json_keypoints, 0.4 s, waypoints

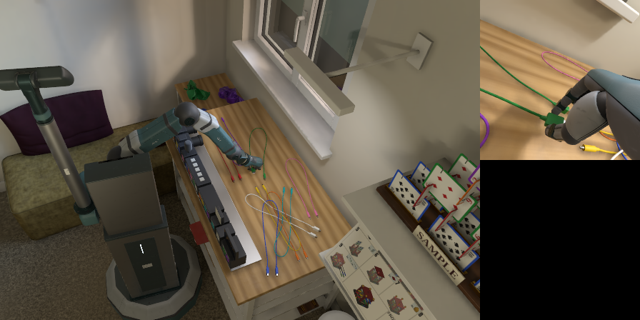R 112 -625 839, 22 -7 -97, -25 -97 2, 9, tips 12 26 124, 17 56 125, 6 44 64. Base. Camera -1071 -132 2351, 62 -22 -75, -29 -96 4
{"arm": {"points": [85.8, -616.4, 955.9, 115.6, -611.1, 838.9, 108.4, -639.3, 839.4], "thumb": [11.8, 25.9, 124.4], "index": [16.9, 55.8, 125.5], "middle": [6.3, 44.3, 64.3]}, "base": [0.0, 0.0, 0.000]}

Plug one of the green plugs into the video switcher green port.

{"arm": {"points": [143.1, -634.7, 976.8, 141.4, -630.0, 856.5, 143.8, -649.8, 857.4], "thumb": [13.0, 34.6, 122.6], "index": [17.9, 47.7, 122.6], "middle": [6.2, 44.2, 64.4]}}
